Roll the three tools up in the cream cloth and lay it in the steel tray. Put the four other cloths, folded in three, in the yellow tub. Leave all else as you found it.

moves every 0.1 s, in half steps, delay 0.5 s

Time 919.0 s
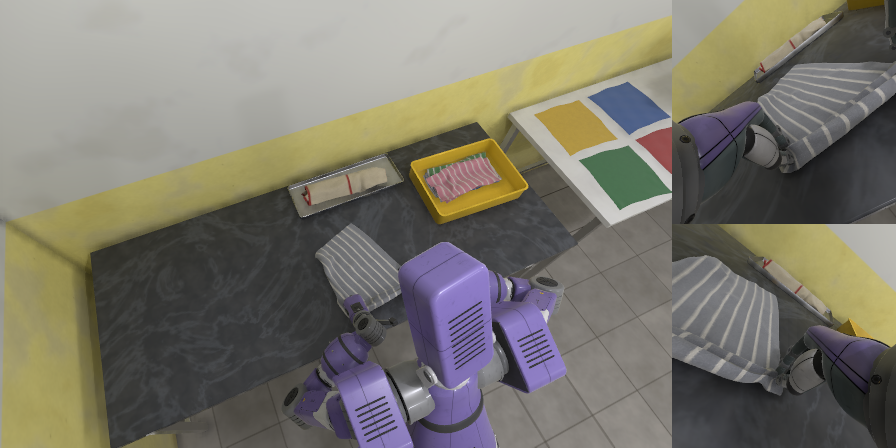C561 R565817370497600507463493592000t516544623i522556626m504554625r488549622e651769334 L512817340497600507537507408000t516461625i522448626m504452626r487453622e470794264

R476436555509500503500 L474438561509500503500e494476553
R475436557509500503500 L474438561509500503500
R478436556508500503500 L474438561508500503500
R476436555507500505500 L474438561508500503500
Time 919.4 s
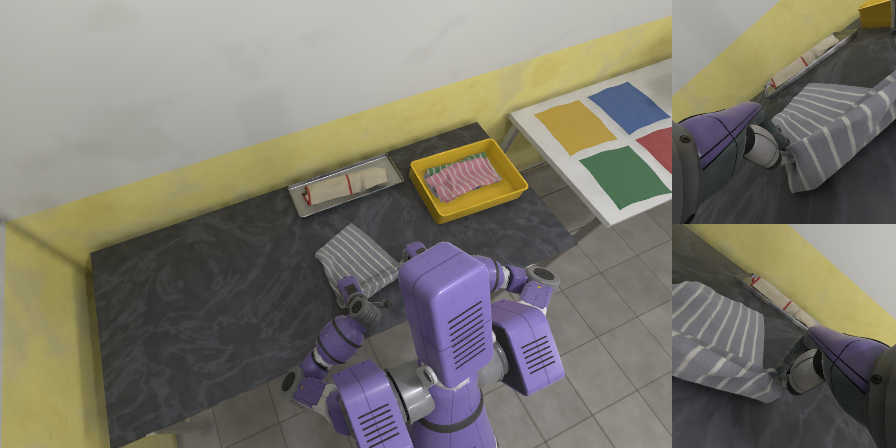C561 R560804382495599513463486592000t516544623i522556626m504554625r488549622e647766341 L506805353495599513537514408000t516461625i522448626m504452626r487453622e469791275

R476434555509500505500 L475436559509500503500
R476434555509500503500 L475438559509500503500
R477430558509500503500 L475436559509500503500
R477432558508500503500 L474436561509500503500
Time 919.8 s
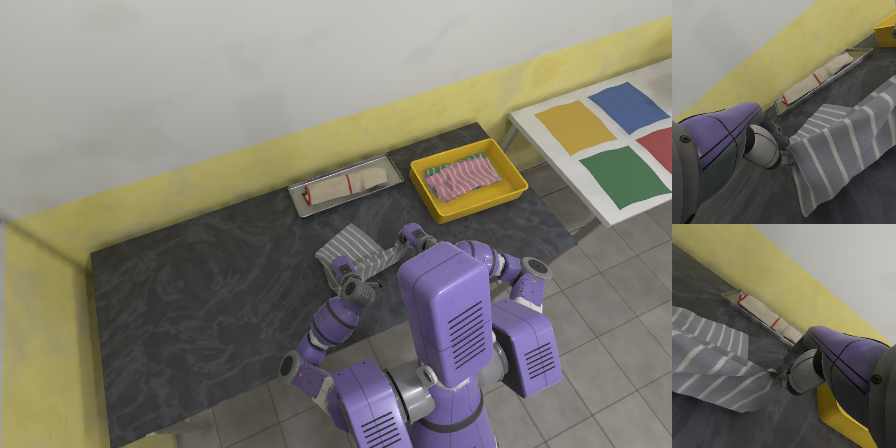C561 R555790394493598519463480591000t516544623i522556626m504554625r488549622e641764348 L501791367492598519537520409000t516461625i522448626m504452626r487453622e468785287

R476434555508500503500 L475436559508500503500e497456544
R476432555509500505500i498487495 L475436559508500503500e495454543
R476432555509500505500e465468526 L475436559509500503500
R477432558509500503500 L474436561509500503500
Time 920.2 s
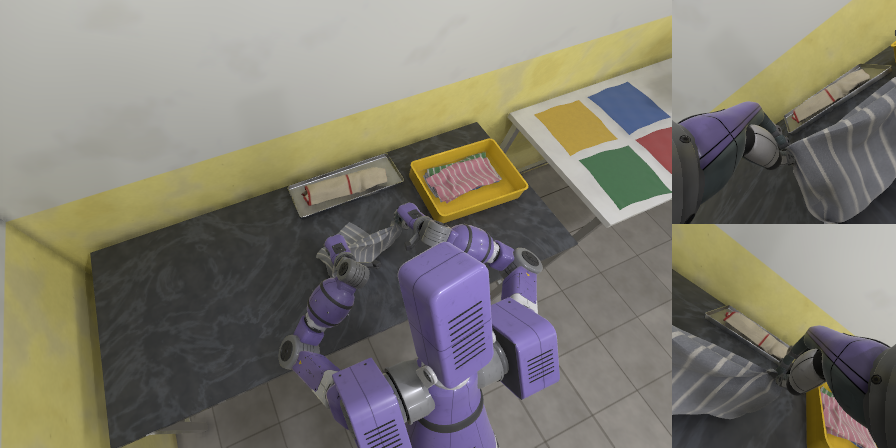C561 R550776406490596525464473589000t516544623i522556626m504554625r488549622e633761354 L495778380490596525536527411000t516461625i522448626m504452626r487453622e468778297

R475432557509500503500 L474436561509500503500
R475436557509500503500 L475440559509500503500
R477432558509500503500 L474436561509500503500
R478432556509500503500 L474436561509500503500
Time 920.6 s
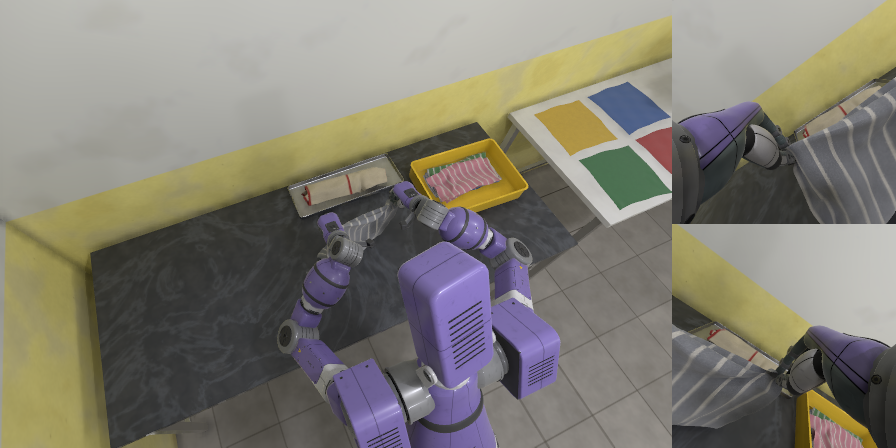C561 R545761419487595530464468588000t515544623i521556626m504554625r488549622e625755360 L490764393488595530536532412000t516461625i522448626m504452626r487453622e468769307

R476434555507502505500 L474438561509500503500
R476434555507500505500 L475438559508500503500
R476434555508500503500 L475440559507500505500
R480440550508500503500 L477444553507500505500
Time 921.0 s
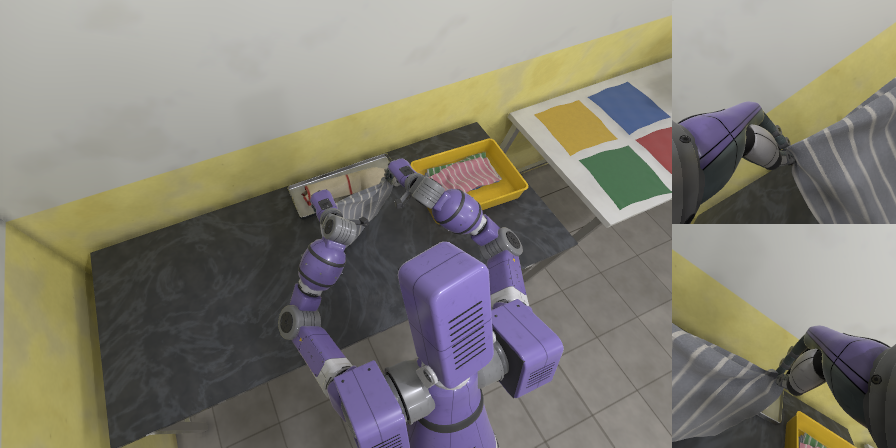C561 R540747431486592536465462585000t515543623i521556626m504554625r488549622e616748365 L484750407486592536535538415000t516461625i522448626m504452626r487453622e470759315

R483448543508500503500 L481452546508500503500
R486460533508500503500 L485462537
R489472524 L489474526506500502500
R495486513 L493488513
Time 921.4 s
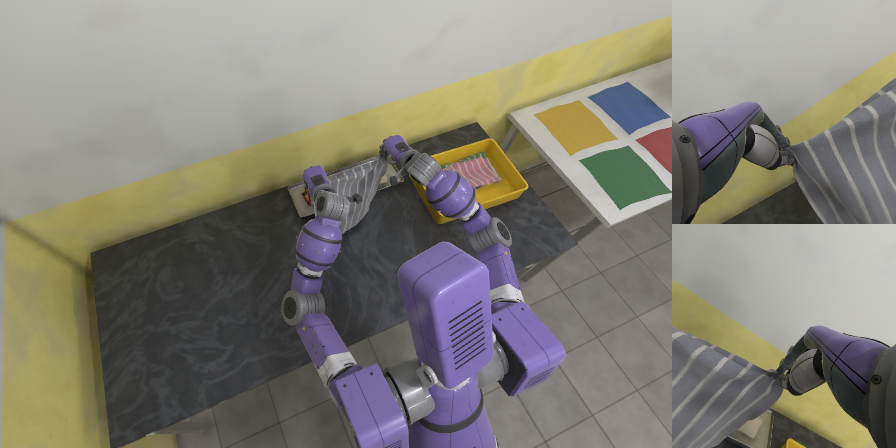C561 R535733444484590540466457584000t515543623i521556626m504554625r488549622e605739369 L479737420484590540534543416000t516461625i522448626m504452626r487453622e474747322

R499496504
hold
hold
L500500500
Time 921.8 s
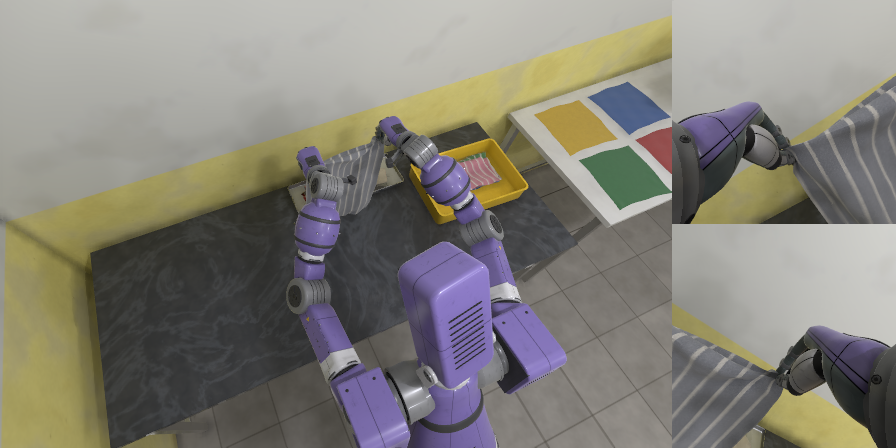C561 R532724451482588543466453582000t515543623i521556626m504554625r488549622e598732370 L476729428483589543533547418000t516461625i522448626m504452626r487453622e477738325

hold
hold
hold
hold
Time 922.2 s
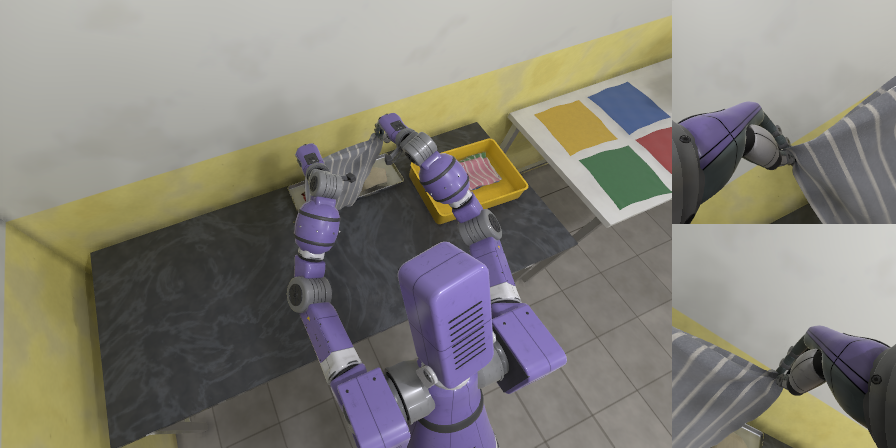C561 R531723452482588544466453582000t515543623i521556626m504554625r488549622e598731370 L475728429483588544533547418000t516461625i522448626m504452626r487453622e477738326

hold
hold
hold
hold
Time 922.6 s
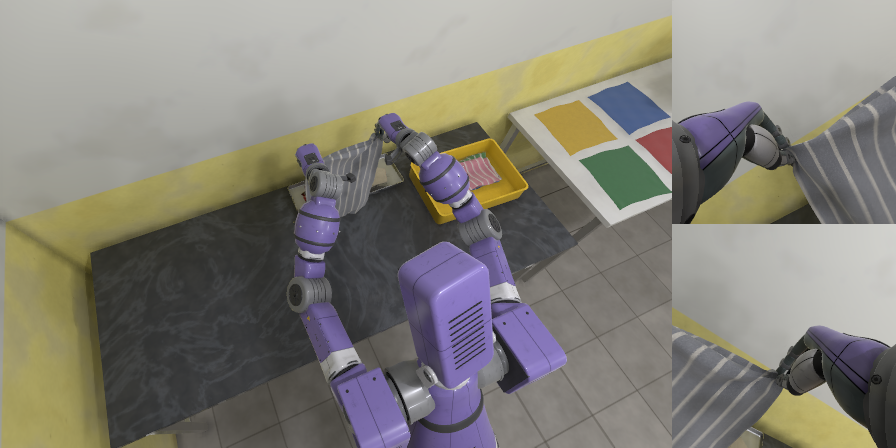C561 R531723452482588544466453582000t515543623i521556626m504554625r488549622e598731370 L475728429483588544533547419000t516461625i522448626m504452626r487453622e477738326

hold
hold
hold
hold
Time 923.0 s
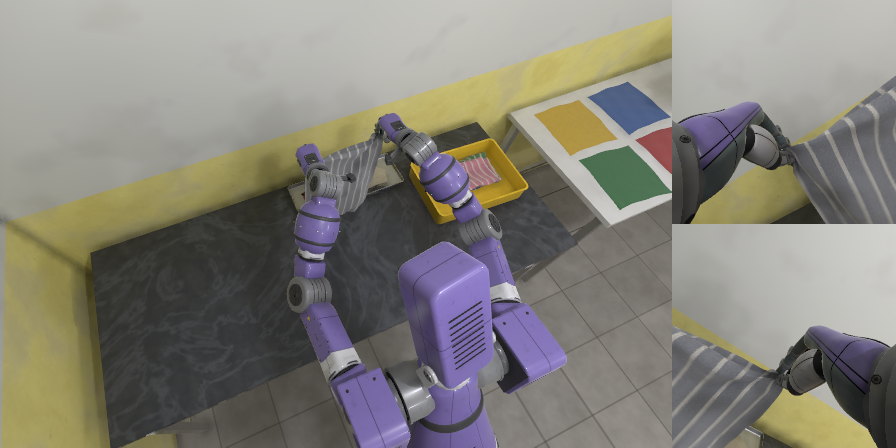C561 R531723452482588544466453582000t515543623i521556626m504554625r488549622e598731370 L475728429483588544533547419000t516461625i522448626m504452626r487453622e477738326

hold
hold
hold
hold
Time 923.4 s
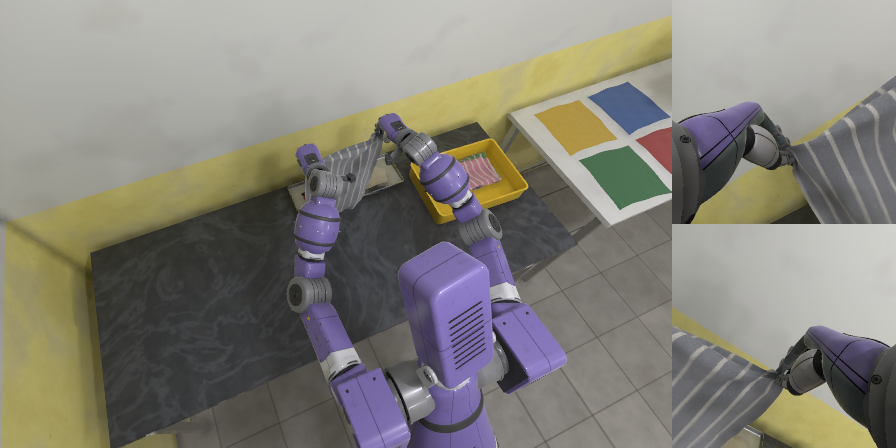C561 R531723452482588544466453582000t515543623i521556626m504554625r488549622e598731370 L475728429483588544533547419000t516461625i522448626m504452626r487453622e477738326

hold
hold
hold
hold
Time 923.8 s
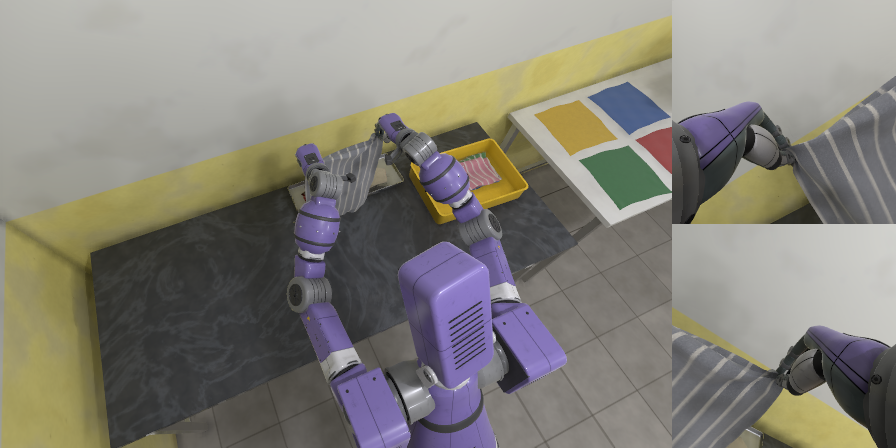C561 R531723452482588544466453582000t515543623i521556626m504554625r488549622e598731370 L475728429483588544533547419000t516461625i522448626m504452626r487453622e477738326

hold
hold
hold
hold
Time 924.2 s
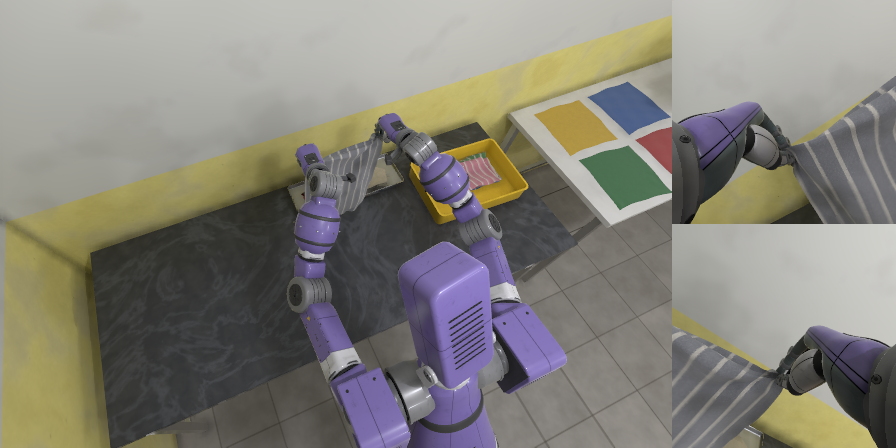C561 R531723452482588544466453582000t515543623i521556626m504554625r488549622e598731370 L475728429483588544533547419000t516461625i522448626m504452626r487453622e477738326

hold
hold
hold
hold
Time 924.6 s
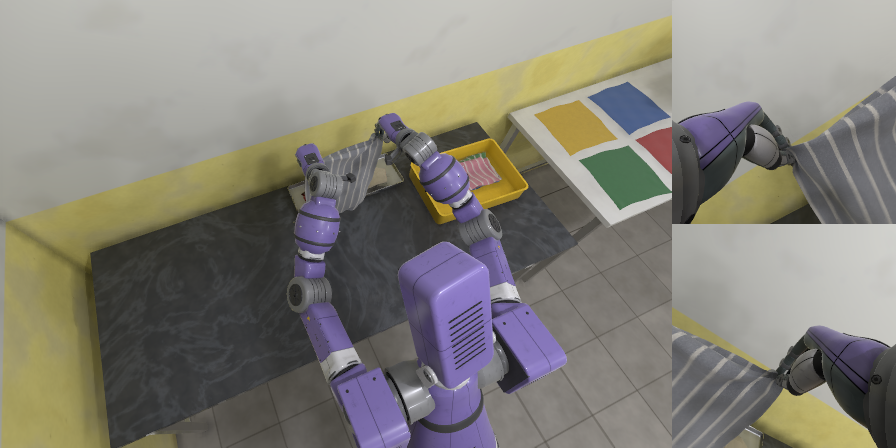C561 R531723452482588544466453582000t515543623i521556626m504554625r488549622e598731370 L475728429483588544533547419000t516461625i522448626m504452626r487453622e477738326

hold
R499506504 L498512506498500499500
R497512508 L497524509
R494524511498502499500 L498540512
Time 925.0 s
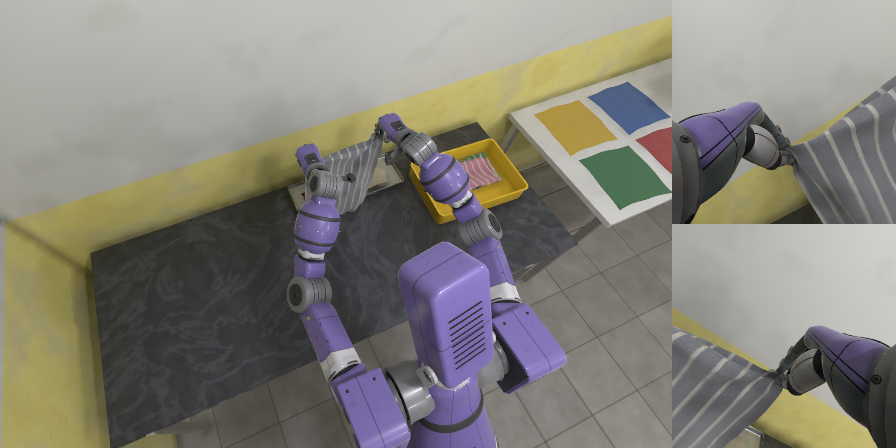C561 R531723452482588544466453582000t515543623i521556626m504554625r488549622e598731370 L475728429483588544533547419000t516461625i522448626m504452626r487453622e477738326

R494534511 L496552511497500501500
R496546505496500499500e506516500 L497562508496500501500
R500552500 L500562500496500499500e493530491
R505558491496500499500 L503566491496500499500
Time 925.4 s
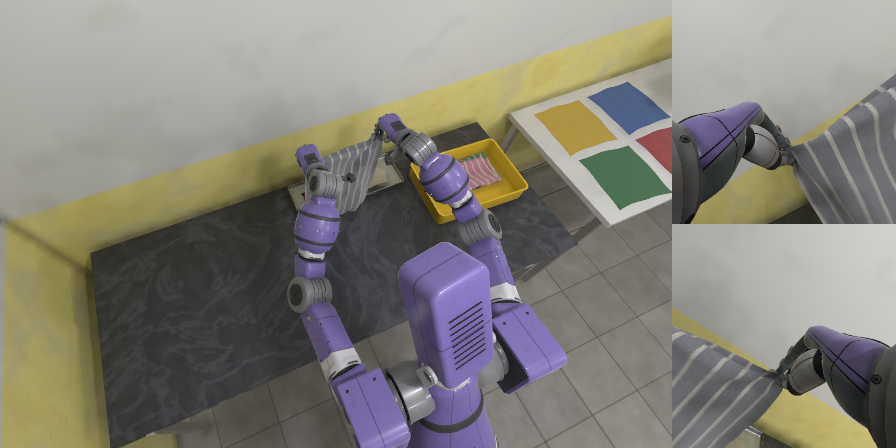C561 R531724452482588544466453582000t515543623i521556626m504554625r488549622e597732370 L475731430483588543533547418000t516461625i522448626m504452626r487453622e478739326

R509560482494500498500 L507560481496500499500
R513554471494500498500 L513556469495500496500
R519548460494500498500 L517546459494500498500
R521542452494500498500 L521542454494500498500
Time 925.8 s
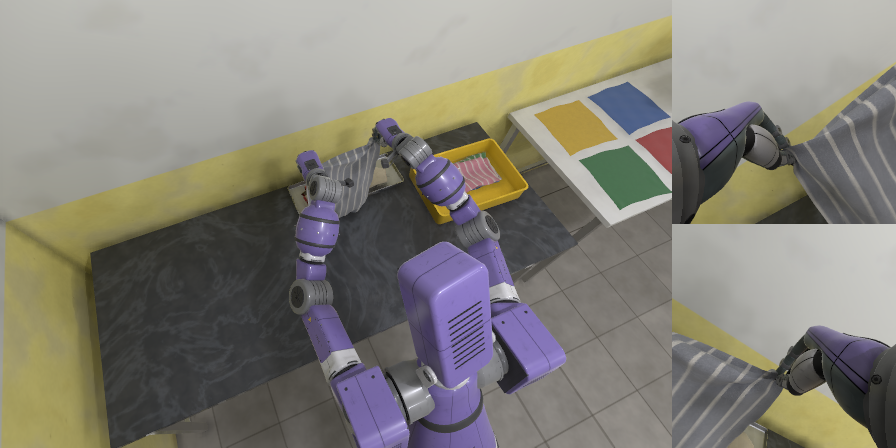C561 R530733454483589542466455583000t515543623i521556626m504554625r488549622e598735369 L475743431483590541534545417000t516461625i522448626m504452626r487453622e478745325

R521542452494500498500 L519542452492500497500
R519544454492500497500 L519544454492500497500
R518544455492500497500 L518542455494500498500
R519546454492500497500 L520544456494500498500
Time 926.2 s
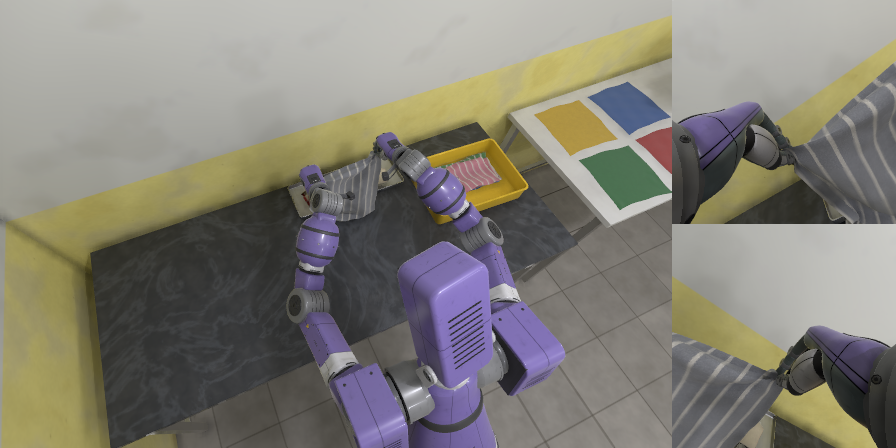C561 R533745448484591539466458584000t515543623i521556626m504554625r488549622e604744368 L477755425484591539534542416000t516461625i522448626m504452626r487453622e475754320

R520544456494500498500 L517542457492500497500e490528473
R518546455494500498500 L517544457492500497500e489528473
R519546454492500497500e535518485 L517544457493500495500e493530472
R518546455492500497500e535516485 L517544457e495530473
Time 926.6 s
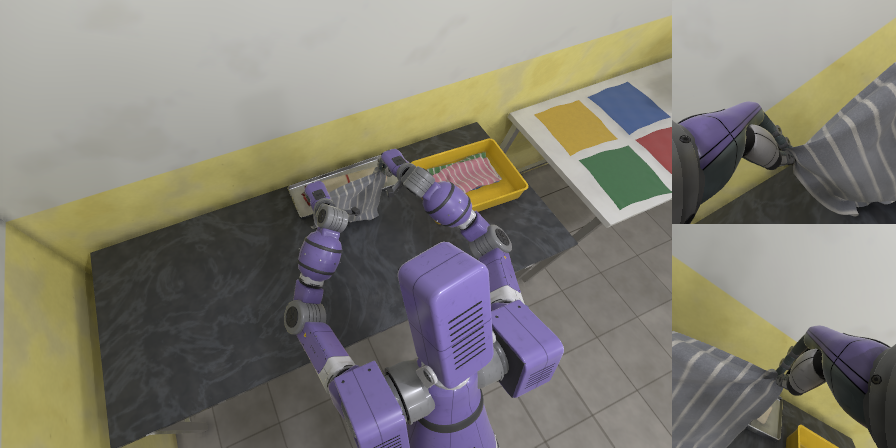C561 R537755437486593535465462586000t515543623i521556626m504554625r488549622e612751365 L481764414485593535535538414000t516461625i522448626m504452626r487453622e473763314

R518544455494500498500 L519542458494500498500
R518548455492500497500 L517544459492500497500
R520546456492500497500 L517542459492500497500
R518544455494500498500 L517540459494500498500
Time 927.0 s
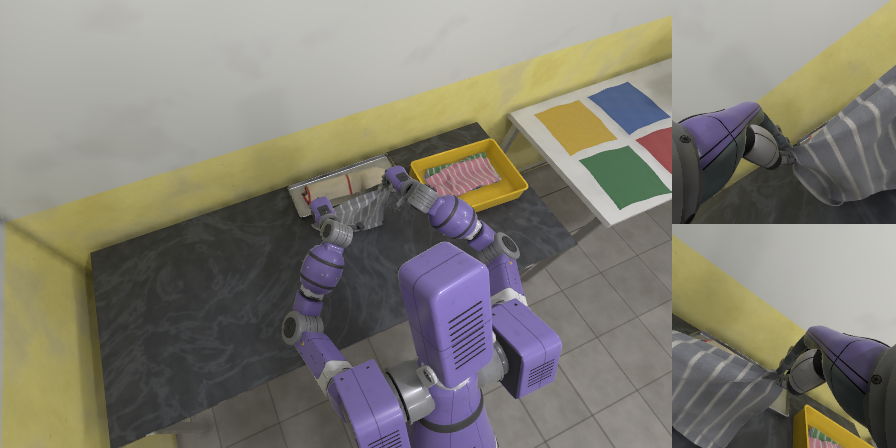C561 R541765427487594531465466587000t515543623i521556626m504554625r488549622e620756362 L485773405487594531536533413000t516461625i522448626m504452626r487453622e471770308

R518544455495500496500 L519540460494500498500
R518546455493500495500 L519540460492500497500
R519548454492500497500 L517542459492500497500
R518544455494500498500 L515538463494500498500
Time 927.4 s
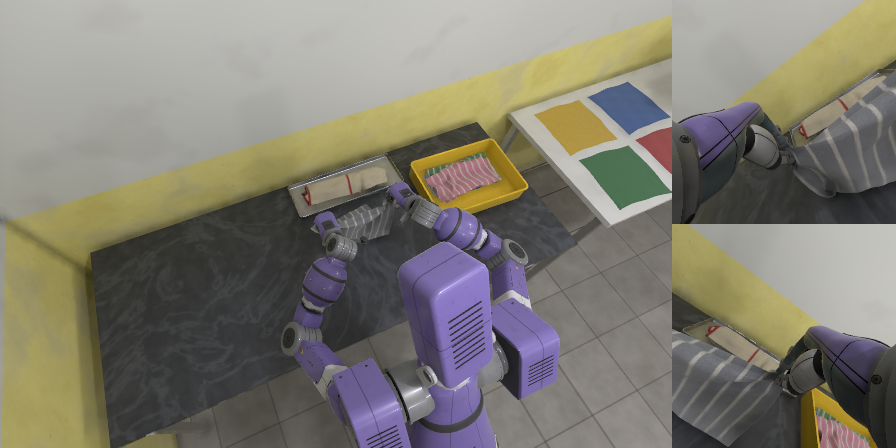C561 R545774417489596527465471589000t515543623i521556626m504554625r488549622e627760358 L489782396489596527536529411000t516461625i522448626m504452626r487453622e470776302

R518544455494500498500 L515538463494500498500
R518546455492500497500e528506480 L515536465492500497500
R520546456492500497500 L515538465492500497500
R519544458492500497500 L515536465492500497500
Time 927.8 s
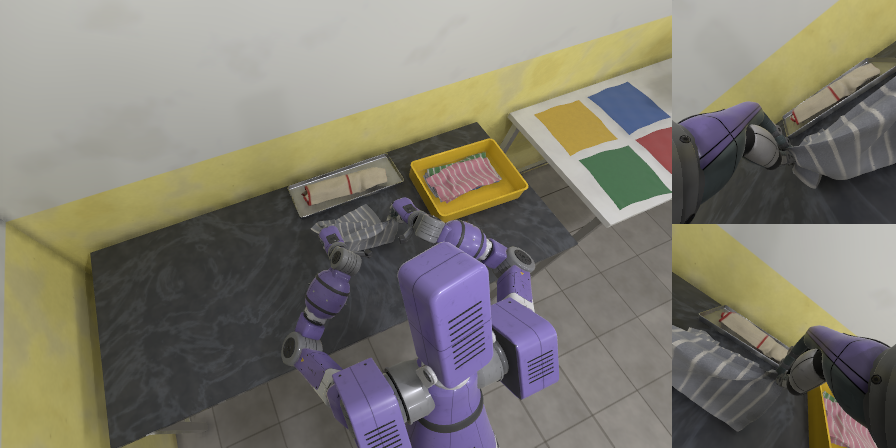C561 R549784407491597523464475590000t515544623i521556626m504554625r488549622e632764353 L493791387491597523537524410000t516461625i522448626m504452626r487453622e470782295

R518546455492500497500 L515534465492500497500e498512476
R518546455493500495500 L514534467494500498500e496510475
R518546455493500495500 L515536465494500498500
R518546455494498498500 L515536465492500497500
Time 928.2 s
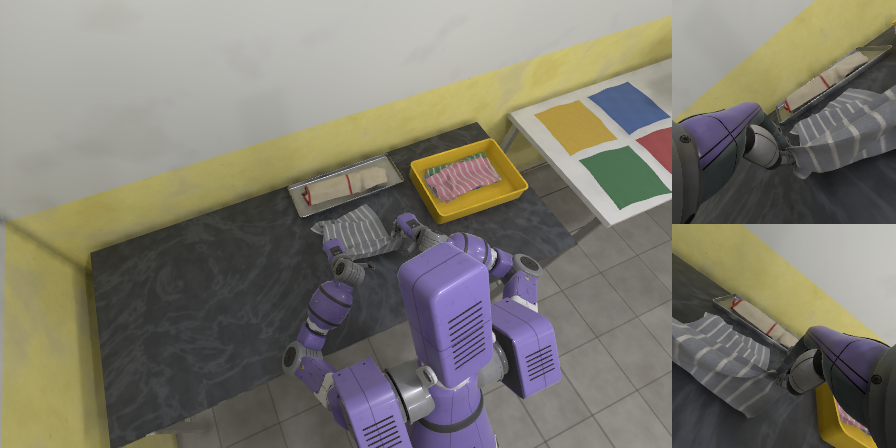C561 R553794398492598519464480591000t515544623i521556626m504554625r488549622e638766348 L496799379492598518537520409000t516461625i522448626m504452626r487453622e470786289

R519546454494500498500 L515536463492500497500
R519546454492500497500 L515538463492500497500
R518546455492500497500 L515538463492500497500
R519546458492500497500 L518538462493500495500
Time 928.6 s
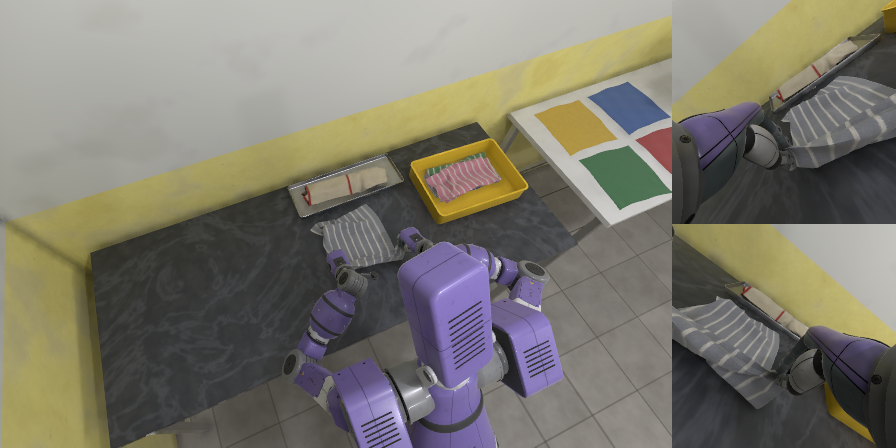C561 R557804388495599514463485592000t515544623i521556626m504554624r488549622e643768343 L499807371494599514537515408000t516461625i522448626m504452626r487453622e470789284

R519546458492500497500 L518540462495500496500
R517540459495500496500 L515536465494500498500
R513536464495500496500 L511532468494500498500
R509528474e507498492 L509524476494500498500
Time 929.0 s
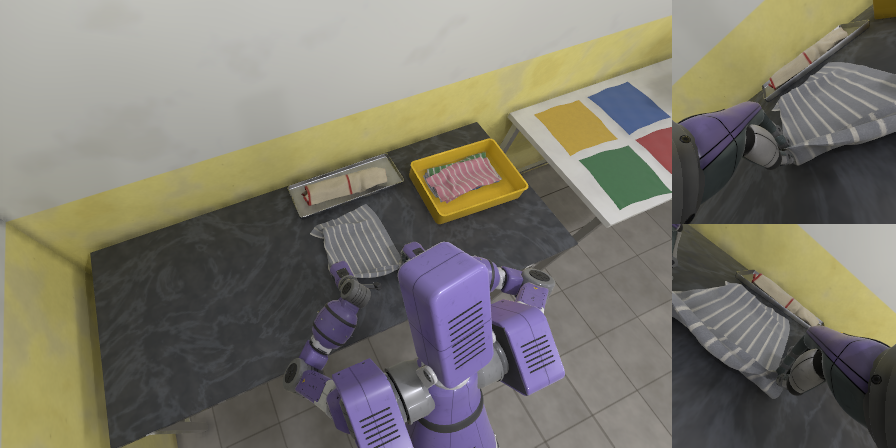C561 R561814378496600509463490592000t515544623i521556626m504554624r488549622e647770338 L502815363496600508537509408000t516461625i522448626m504452626r487453622e471792277

R508518484496500499500e508496496 L508516484
R505510491 L505508491
hold
hold
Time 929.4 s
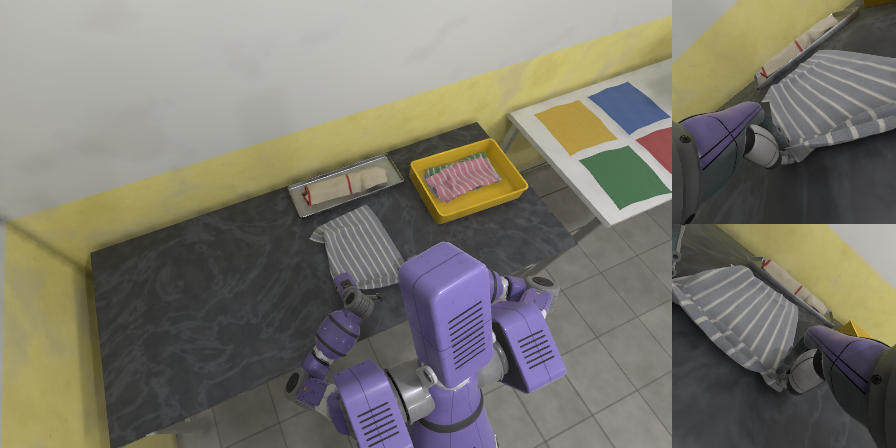C561 R564822369498600505463495593000t515544623i521556626m504554624r488549622e650772333 L505822355498600504538505408000t516461625i522448626m504452626r487453622e472794271

hold
hold
Rm501495498 Lt502476490i498515494
Rt502508496i500492497m501499499r499504500 Lt501484493i498508496m500502497r500495500
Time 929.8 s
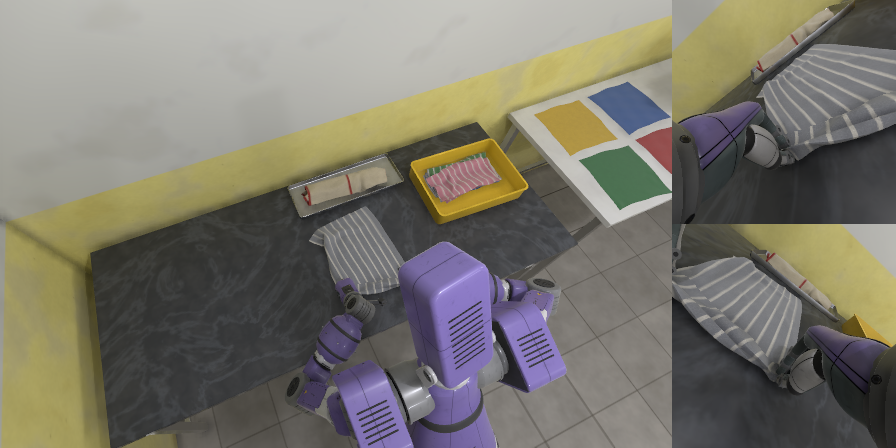C561 R565825367499600503463497593000t515544623i521556626m504554624r488549622e651771333 L506824353498600503538503407000t516461625i522448626m504452626r487453622e472795269

Rt500494500i500503499m500507500r499511500 Lt499500497i498494499m499489500r500490500
Rt500484502i500511500m500513501r500515500 Lt499512500i498487500m500484500r499479502
Rt500483502i500512500m500513501r501509499 Lt500515500i499485499m500487499r500484500
Rr500508500 Li499488500m500490499r501492499
Rt500495500i500503500m500502500r500505500 Lt500505500i499495500r501498499
Rt500499500 Lt500501500
Lr500499500
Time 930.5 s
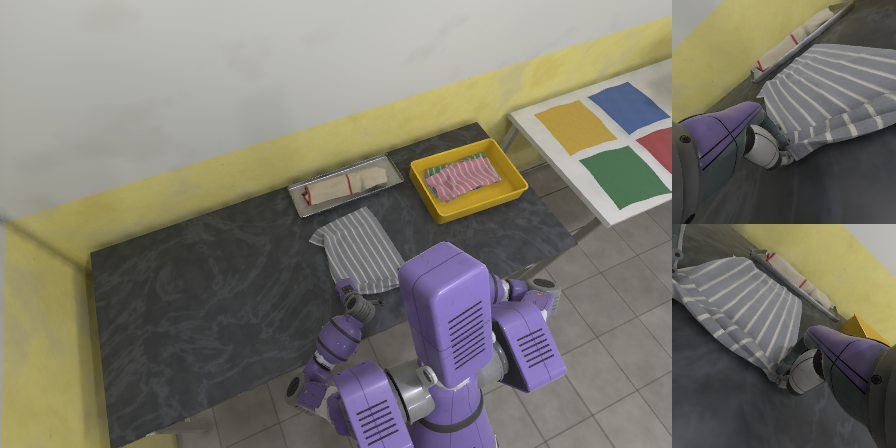C561 R565825367499600503463497593001t515541622i521557625m504558624r487557622e651771333 L506825353498600503538503407000t515460623i522445625m504445626r487446622e472795269

Lt500499500
hold
hold
hold
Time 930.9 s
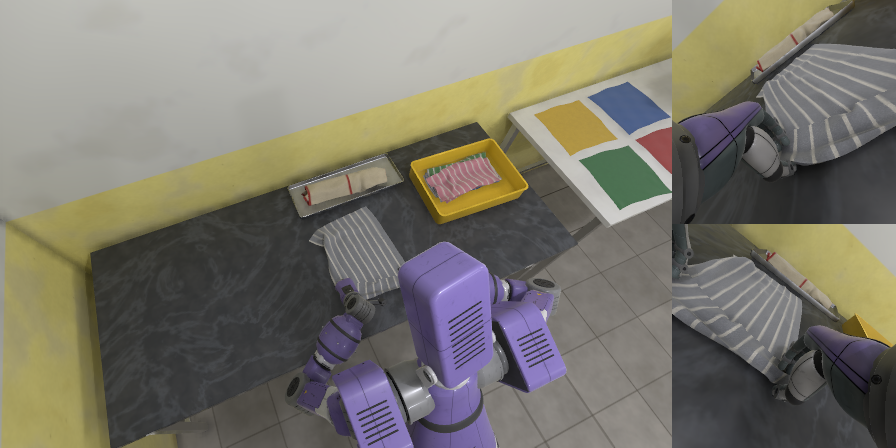C561 R565825367499600503463497593027t515526624i521568625m504568625r488567621e651771333 L506825353499600503538503407027t515474624i521432625m504433625r488433622e472795269

R500482500t500494500i500506500m500506500r500506500 L500484500t500506500i500494500m500494500r500493500
R499464502t500490500i500510500m500510500r500510500 L499466502t500510500i500490500m500490500r500490500e492492516
R496450505 L498446506e491488526
R491448514500498500500i500504500 L493438513e494488534
R477462541500496500500 L489444530500498500500i500499500e498486542
R463482568498496499500 L483458547e500484549
R456494582496496499500 L478474556500498500500
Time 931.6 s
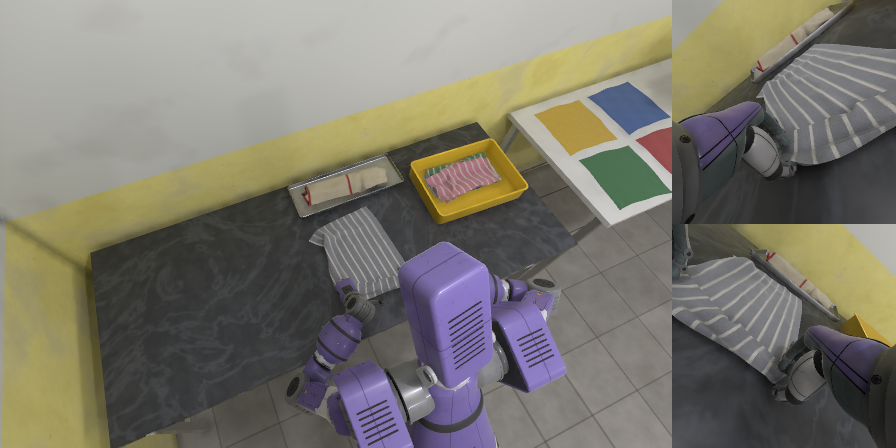C561 R565822367499600503463497593033t515523624i521571625m504571625r488571621e651770334 L506822353498600503538503407033t515477624i521429625m504429625r488429622e472794271

R453498583 L477482558501498498500
R454496581500498500500 L478486556500498500500
R455498579500498500500 L480488555500498500500
R454498581500496500500e440498536 L480492556500498500500
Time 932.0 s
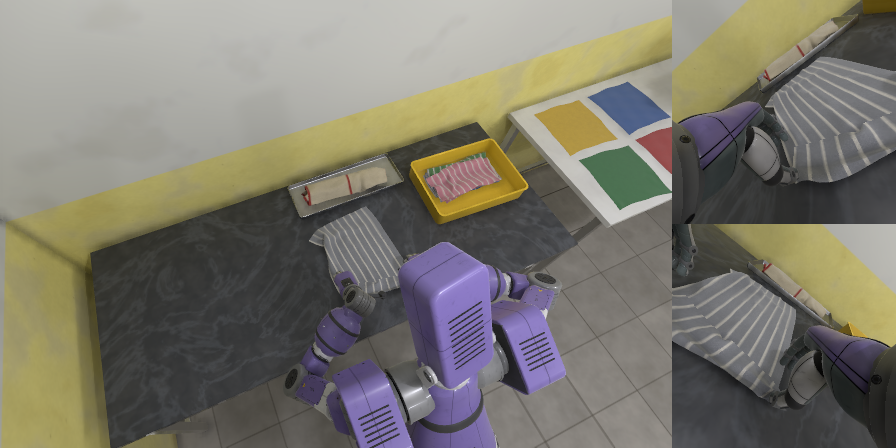C561 R562814372499600503461497592046t515516624i521577625m504577625r488578621e646769339 L505811357498600503538504408046t515483624i521423625m504422625r488423622e471791279

R455502577500496500500e441494534 L480496556
R458512576500498500500 L480498556502498501500
R462526571500498500500 L482502555502496501500
R468540561 L484508550
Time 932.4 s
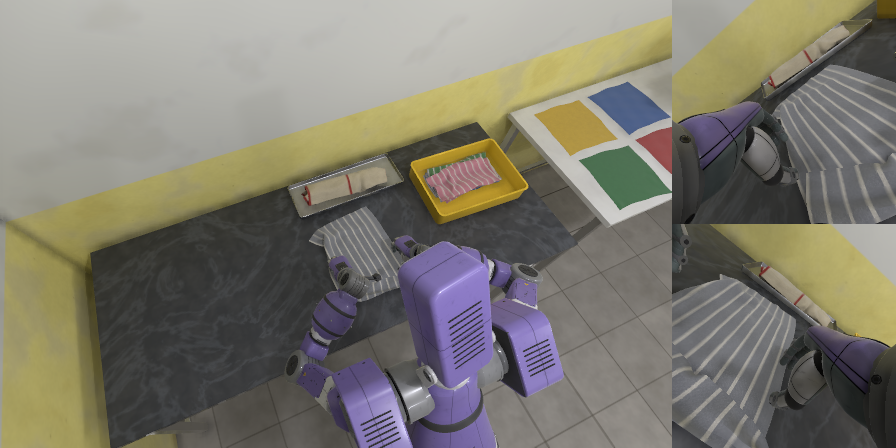C561 R552813390499600501459499591046t515516624i521577625m504578625r488578621e634772347 L500807369499600503540503408046t515484624i521423625m504422625r488422622e472788288

R474546548502498501500 L488510538
R482542534 L492508527
R488530521 L495506520
R494516511
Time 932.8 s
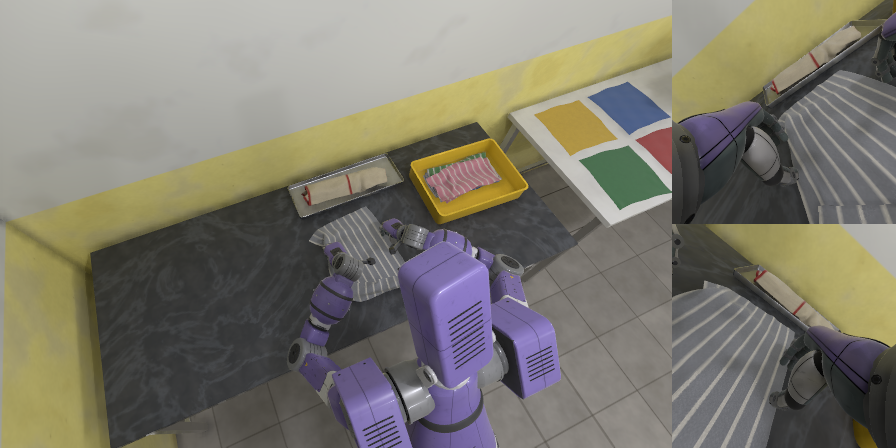C561 R543814407500600500457500590046t515516624i521577625m504578625r488578621e621771353 L496806382499600503541503409046t515484624i521423625m504422625r488422622e475784296

hold
L500500500
hold
R501502498 L500500500500498500500
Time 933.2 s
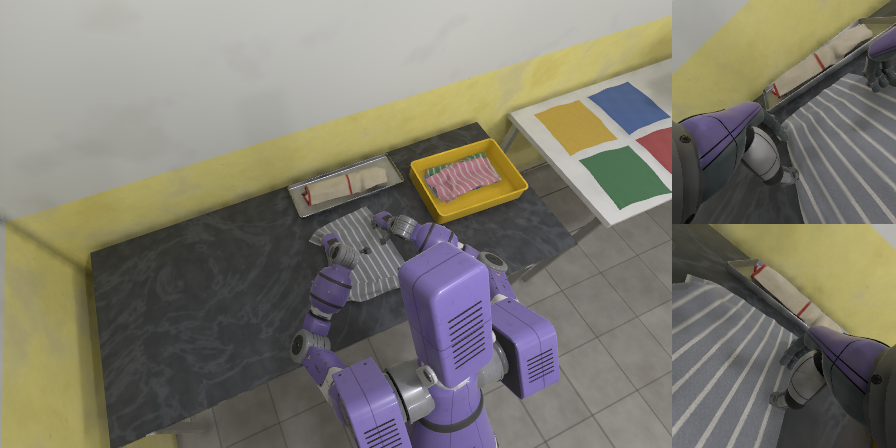C561 R538823416500600500456500590046t515516624i521577625m504578625r488578621e613773354 L494808389499600503542503409046t515484624i521423625m504422625r488422622e476783299

R501508496
R504516495
R506518494
R505518493
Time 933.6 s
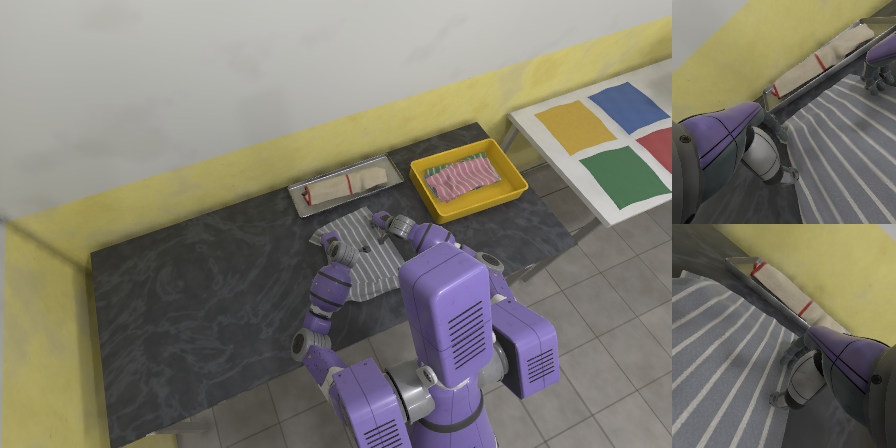C561 R538824417500600500456500590046t515516624i521577625m504578625r488578621e612773354 L494808390498600503542503409046t515484624i521423625m504422625r488422622e476783300

R504516495
hold
R503512497
hold
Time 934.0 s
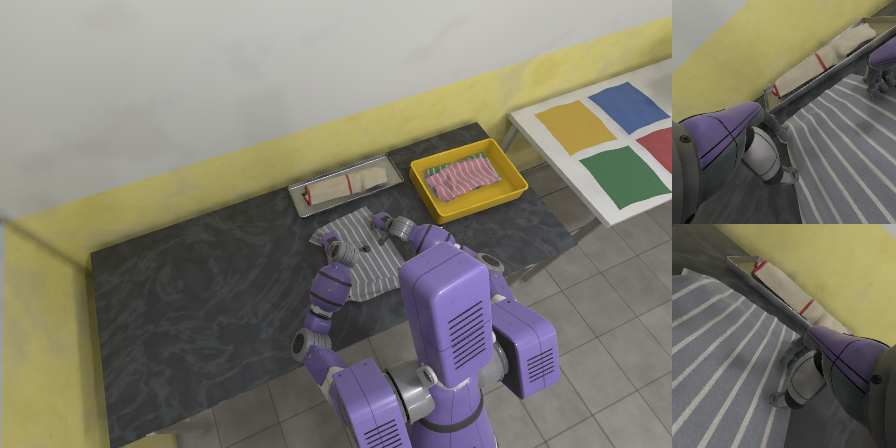C561 R538826417499600500456499590046t515516624i521577625m504578625r488578621e613774353 L494808390498600503543503410046t515484624i521423625m504422625r488422622e477783300

Rt500498501
Rt500497501m500499501
hold
Rt500496501
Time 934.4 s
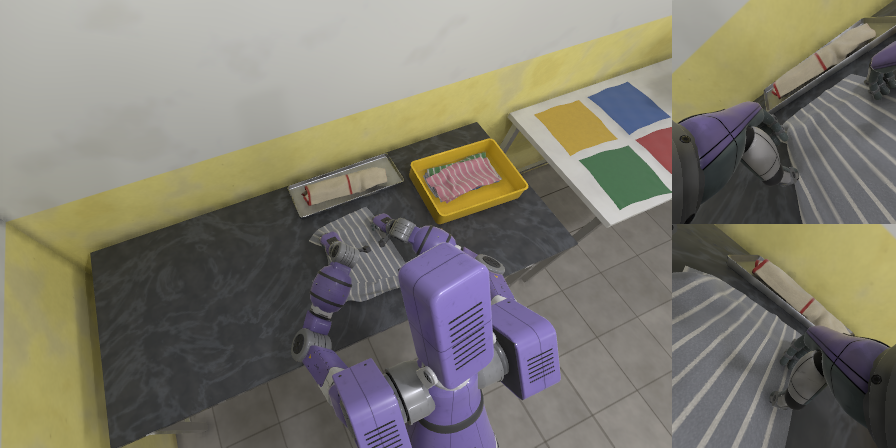C561 R538826416499600501456499590045t515518624i521577625m504578625r488578621e613774353 L494808390498600503543503410046t515484624i521423625m504422625r488422622e477783300

R503512497t500501500i500497500m500497500r500497500
R503510497t500504500i500495500m500494500r500495500
Rt500505500i500495500
Ri500495500m500495500r500495500
R502508501t500505500i500495500m500495500r500495500
R502508501t500505500i500495500m500495500r500495500
Rt500506500i500495500m500495500r500495500
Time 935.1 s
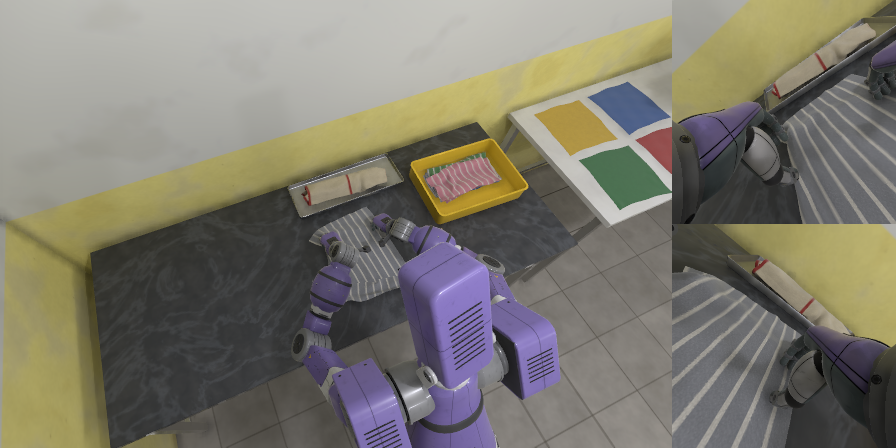C561 R538826416499600501456499590042t515519624i521575625m504576625r488576621e613774353 L494808390498600503543503410046t515484624i521423625m504422625r488422622e477783300

Rt500506500i500495500m500495500r500495500
Rt500506500i500495500m500495500r500495500
Rt500507500i500495500m500495500r500495500
Rt500507500i500494500m500495500r500495500
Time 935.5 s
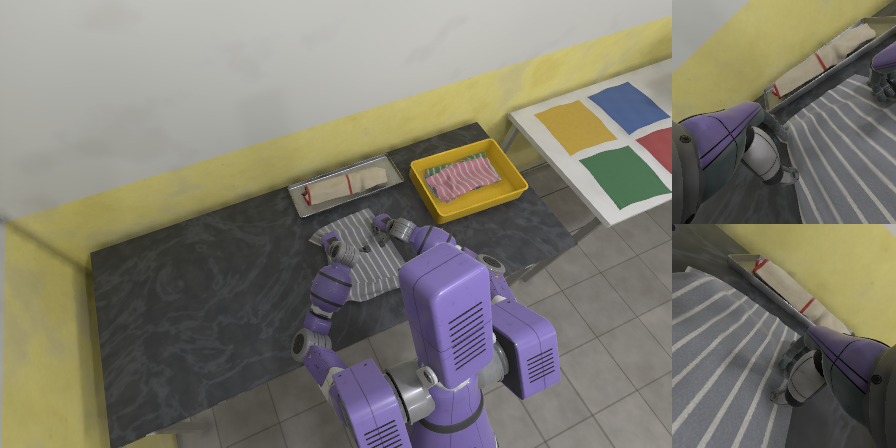C561 R538826416499600500456500590032t515521625i521569625m504569625r488570621e613774353 L494808390498600503543504410046t515484624i521423625m504422625r488422622e477783300

R502506501t500507500i500494500m500495500r500495500
Rt501507499i500494500m500495500r500495500
R500508500t501507499i500494500m500495500r500495500
Rt500507500i500494500m500495500r500495500
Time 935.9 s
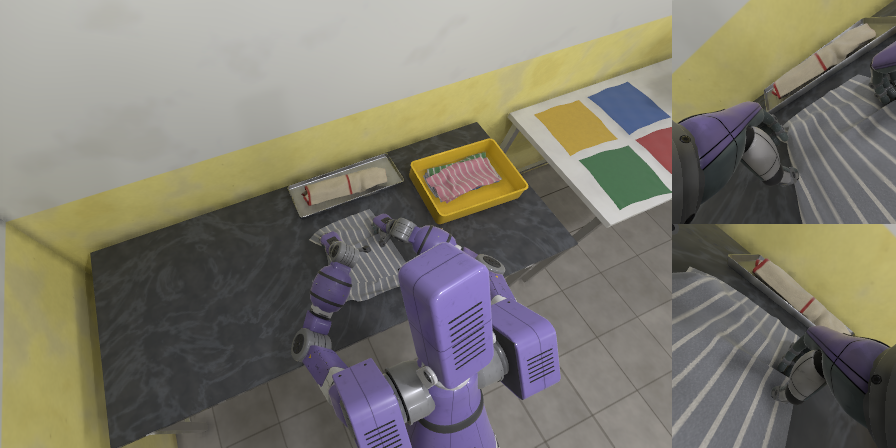C561 R538826416499600500456500590022t515526625i521563626m504563625r488563621e613774353 L494808390498600503543504410046t515484624i521423625m504422625r488422622e477783300

Ri500493499m500495500r500495500
Ri500493498m500494499r500495500
Rt501502499m500494500r500495500
Rt501510497i499494498m500499499r500495500
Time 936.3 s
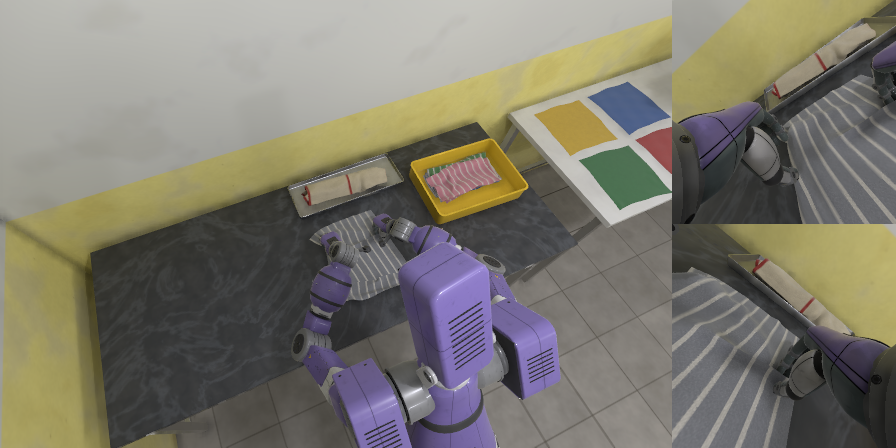C561 R538826416499600500456500590008t515533625i521556626m504556626r488557622e613774353 L494808390498600503543503410046t515484624i521423625m504422625r488422622e477783300

Rt502523492i498487495m500497497
Rt504533486i498481491m501494495
Rt505534484i498479491m501492496
hold
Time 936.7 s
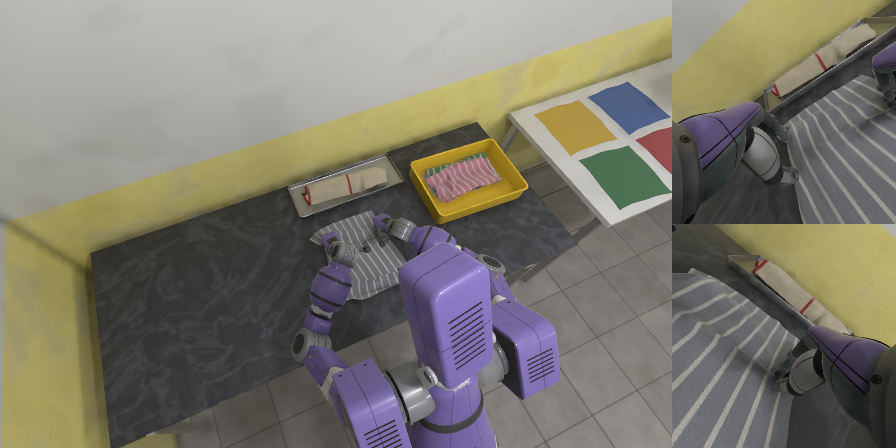C561 R538826416499600500456499590001t514535626i521552626m504550625r488551622e613774353 L494808390498600503543504410046t515484624i521423625m504422625r488422622e477783300

hold
R503508499
Rm500492495
Rt504533484
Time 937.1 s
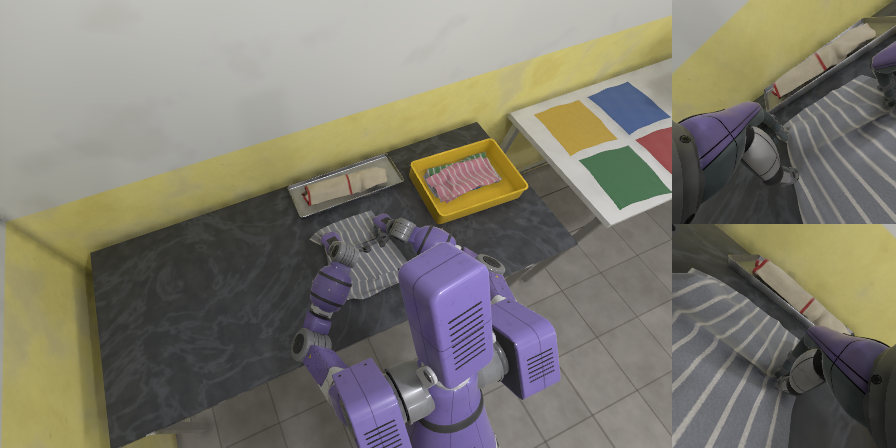C561 R538826416499600500456499590000t514539625i520551626m505550625r488547622e613774353 L494808390498600503543503410046t515484624i521423625m504422625r488422622e477783300

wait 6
R502510501
hold
R503508499
hold
Ri497479490
hold
hold
hold
